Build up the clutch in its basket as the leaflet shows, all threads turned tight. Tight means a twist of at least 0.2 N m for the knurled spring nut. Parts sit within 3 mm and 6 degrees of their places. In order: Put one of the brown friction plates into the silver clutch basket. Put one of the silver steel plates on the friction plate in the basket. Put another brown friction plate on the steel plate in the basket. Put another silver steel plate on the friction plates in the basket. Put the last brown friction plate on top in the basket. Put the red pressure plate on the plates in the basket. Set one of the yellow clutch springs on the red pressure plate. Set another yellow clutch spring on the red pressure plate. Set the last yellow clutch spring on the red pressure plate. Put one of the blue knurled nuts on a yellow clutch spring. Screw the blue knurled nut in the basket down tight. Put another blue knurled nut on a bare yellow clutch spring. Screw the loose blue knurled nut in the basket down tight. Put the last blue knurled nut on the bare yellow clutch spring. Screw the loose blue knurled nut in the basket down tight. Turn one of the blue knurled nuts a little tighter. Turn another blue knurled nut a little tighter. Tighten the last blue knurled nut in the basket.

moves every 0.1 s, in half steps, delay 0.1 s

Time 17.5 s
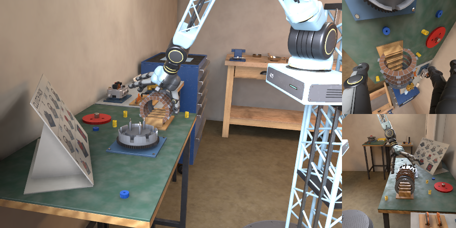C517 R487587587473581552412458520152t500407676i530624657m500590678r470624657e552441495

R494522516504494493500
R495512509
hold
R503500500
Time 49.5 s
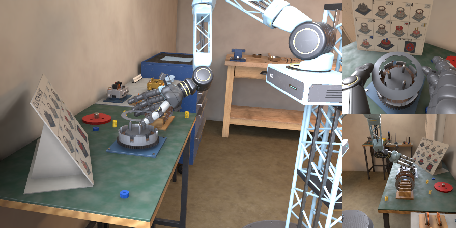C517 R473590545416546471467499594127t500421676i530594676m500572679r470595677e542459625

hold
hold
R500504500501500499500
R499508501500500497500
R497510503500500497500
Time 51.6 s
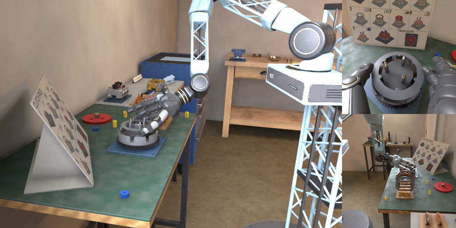C517 R472600545418549470466500594127t500421676i530594676m500572679r470595677e538468627

R500512500
R500510500
hold
R500498500
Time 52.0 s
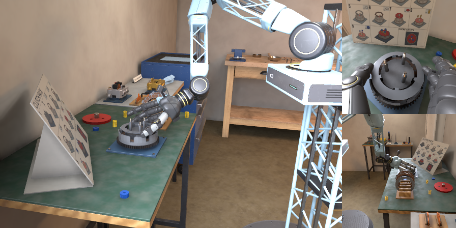C517 R472602546418549470466500594127t500421676i530594676m500572679r470595677e537470627

hold
R500500500
hold
hold
hold
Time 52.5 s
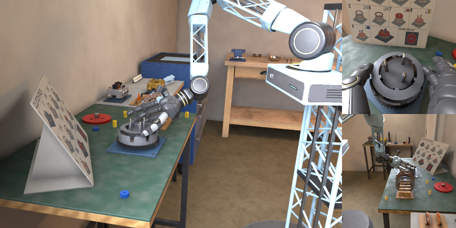C517 R472602546418549470466500594128t500421676i530594676m500572679r470595677e537469627

Rt500511502m500483502
Rt500503501m500495501
Rt500499500m500501500
hold
Rm500501500
Rt500499500
Rt500496501m500503501
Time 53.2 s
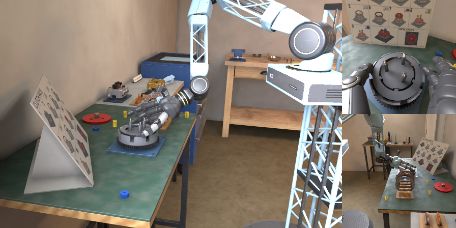C517 R472602546418549470466500594131t500420676i530594676m500574679r470595677e538469627

Rt500493500i500511494m500509500r500511494
Rt500492499i500520489m500511499r500517491
Rt500496499i500520488m500506499r500521487
Rt500499500i500514491r500516489
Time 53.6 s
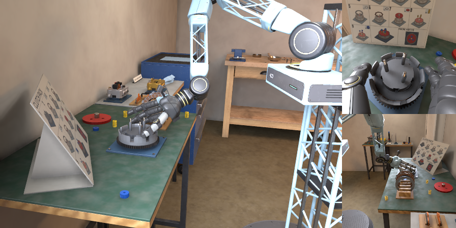C517 R472602546418549470466500594148t500412676i530608669m500584678r470607670e537469627

Rt500501500i500511492r500512491
Rt500502500i500509494r500509493
Ri500506495
Rr500502498
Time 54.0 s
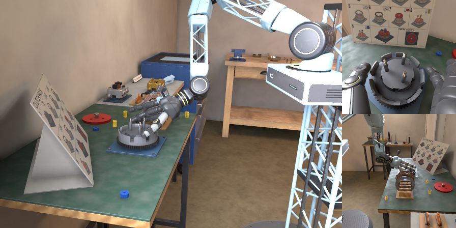C517 R472602546418549470466500594148t500413676i530623658m500584678r470623658e537469627

R504494501t500497500i500501499m500503500
R514470505503498500500t500494500i500504496m500506500r500502498
R526446513511496499500t500494500
R532434521528496498500m500503500e542400473
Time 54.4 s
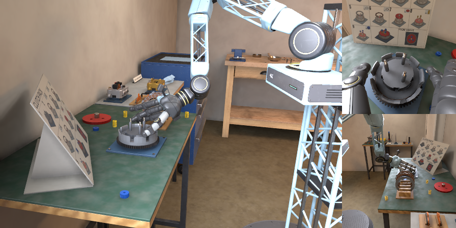C517 R474598546418550470465499594152t500409676i530622660m500589678r470622659e541462626

R533440529542494495500e547394462
R530450538549494490500e548394452
R525458544552494487500e548396441
R524466548553496483500e544404432
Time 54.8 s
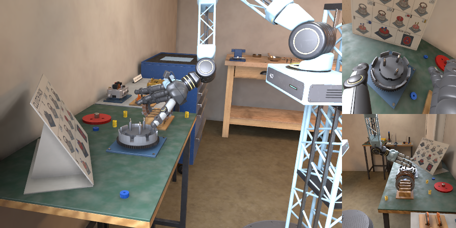C517 R480586553422560483461474588152t500407676i530622660m500591678r470623659e550441617

R521472551553496480500e541410421
R522478554551496476500e535410397
R519482554550496475500e529418384
R516484554547496472500e524436395
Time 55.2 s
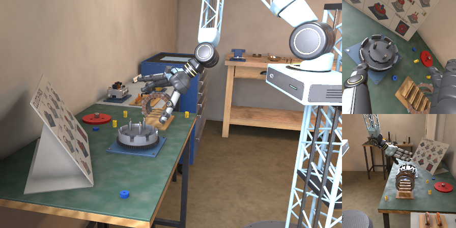C517 R485582564431573504452451573152t500407676i530622660m500591678r470623659e558424599

R515488556545496471500e518454417
R512494559544494469500e509466417
R510498557543492466500e499476411
R507502555542492465500
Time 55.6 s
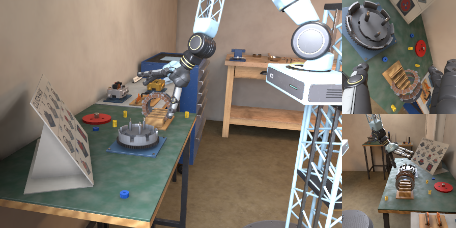C517 R489580577446580525438442553152t500407676i530622660m500591678r470623659e560416583

R506506553539492465500
R503516556538490464500
R499522555536488463500
R496530550531486466500
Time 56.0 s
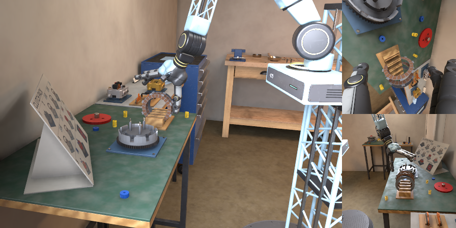C517 R490582588463582543421448533152t500407676i530622660m500591678r470623659e555418571

R492534542524486470500e453538496
R491536535516490479500
R490534529509494487500
R492524517
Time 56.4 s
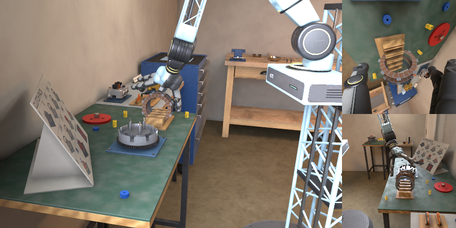C517 R489589596474581552411459519152t500407676i530622660m500591678r470623659e546425572

hold
hold
hold
R496512507
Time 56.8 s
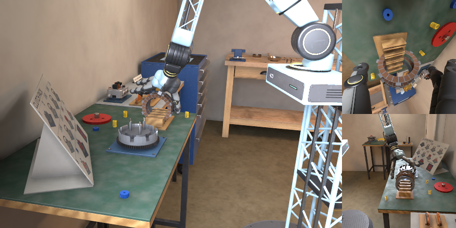C517 R488591598475581553410461518152t500407676i530622660m500591678r470623659e545426572

R492526515
R490534520
R488530519
R494524516
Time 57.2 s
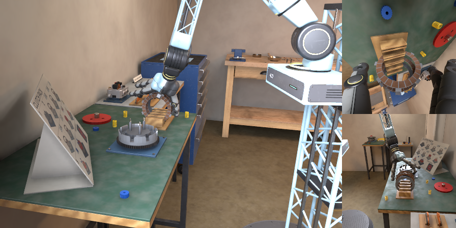C517 R486596601475581553410461518152t500407676i530622660m500591678r470623659e541431574

R495518512
R496512507
hold
hold
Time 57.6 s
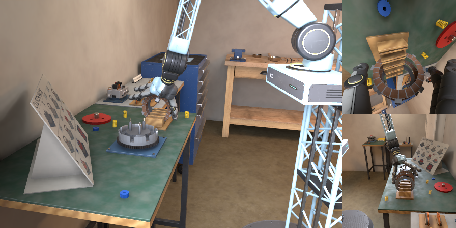C517 R485599603475581553410461518152t500407676i530622660m500591678r470623659e539433575

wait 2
Rt500502500i500503497m500498500r500502498
R501500501501498499500t500505500m500495500
Rt500505500m500495500
Rt500504500m500495500
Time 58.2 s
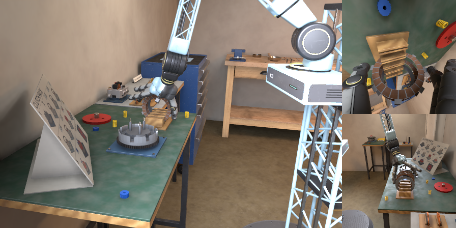C517 R485599603475581553409461517151t500412676i530621660m500586678r470622659e539433575

Rt500504500m500496500
Rt500504500m500496500
Rt500502501m500496502r500502498
Rt500507503i500501499m500486504r500499500
Rt500513504i500497503m500476505r500496504
Rt500515504i500493505m500475504r500493505
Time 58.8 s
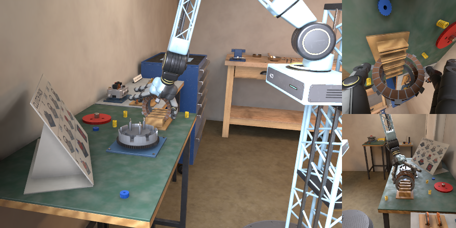C517 R485599603475581553409461517145t500414677i530620661m500582679r470619662e539433575

R500498500t500516504i500492506m500475504r500493505
R500494500i500492506r500492506
R500490500i500492505r500492505
R501488501r500493505
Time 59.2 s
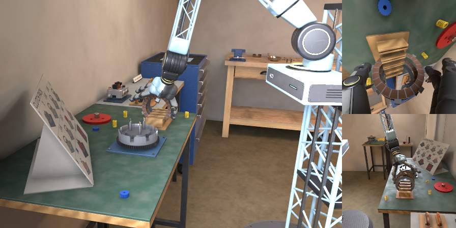C517 R485599603475581553409461517143t500415677i530611668m500581679r470611668e539432575

R501488501
R500490500i500494503r500496502
R500494500i500493504r500501499
hold
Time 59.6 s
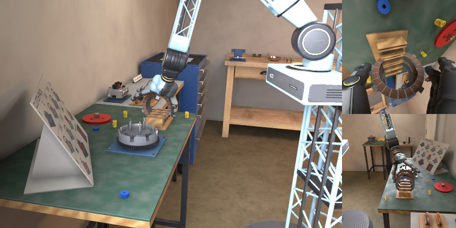C517 R485596603475581553409461517143t500415677i530603672m500581679r470604673e541431574

Ri500495502r500498501
hold
hold
R500468500i500497501r500497501
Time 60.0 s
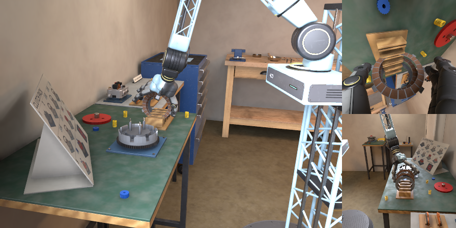C517 R486596603475581553409461517143t500415677i530597675m500581679r470603673e541431574

R499434499499502501500
R500406492498508509500r500497501
R499406480494514516500r500496502
R492424464487522529500r500495502
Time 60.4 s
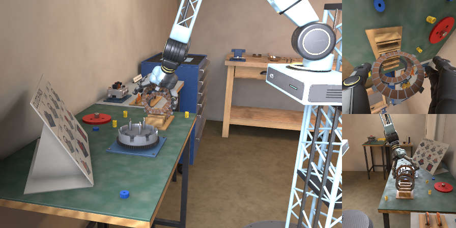C517 R485583602473581553412458520143t500414677i530595676m500581679r470600674e553419572

R490446451481528539500e547466504
R489466440478530545500e531482528
R488476436477528544500e518494543
R486484429474526544500e507504549
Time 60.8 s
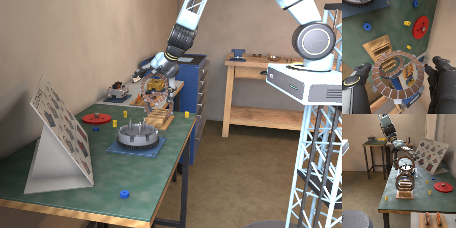C517 R483572591461578549433440543143t500414677i530594676m500581679r470595676e560414575

R483490423471524544500e496516558
R484498422469524547500e481532569
R483504420466522547500e468548581
R483508417463520547500e456556571
